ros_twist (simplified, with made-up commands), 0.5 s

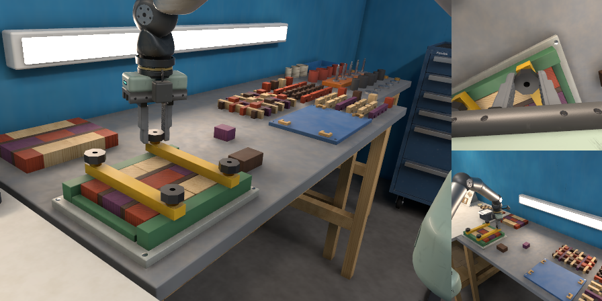R 621 194 82, 0 0 -100, -38 -93 0, 32. Base. Camera 100 683 351, 54 -75 -38, -79 -60 7

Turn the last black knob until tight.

twist: {linear: {x: 0.000, y: -0.001, z: 0.000}, angular: {x: 0.00, y: 0.00, z: -2.24}}
gripper: {position: 0.000}
cmd_vel: {linear: {x: 0.000, y: 0.000}, angular: {z: 0.000}}
